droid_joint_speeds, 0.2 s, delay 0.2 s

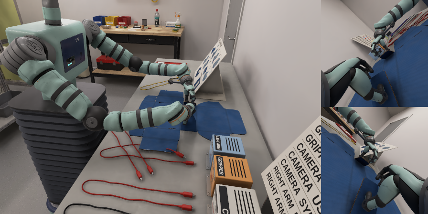R joints 48 11 -3 60 89 -74 -42, 624 -58 39, 20 41 -89, 40 80 45, 26, tips 16 13 91, 13 66 91, 5 36 62. L joints 51 20 -16 55 105 -68 -47, 627 76 40, 17 -42 -89, -36 82 -46, 25, tips 17 -13 90, 13 -65 91, 5 -36 62. Torso joints 270. Base. Camera 584 -822 532, -11 86 -50, 99 13 1

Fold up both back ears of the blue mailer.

[-0.02, -0.01, 0.02, -0.03, 0.05, 0.03, -0.09, 0.67, 0.000, 0.000, 0.000, 0.000, 0.000, 0.000, 0.000, 0.000, 0.000, -0.02, -0.02, 0.02, -0.04, 0.02, 0.00, -0.09, 0.67, -0.009, 0.002, -0.002, 0.000, 0.000, 0.000, 0.000, 0.000, 0.000, 0.004, 0.000, 0.000, 0.00]
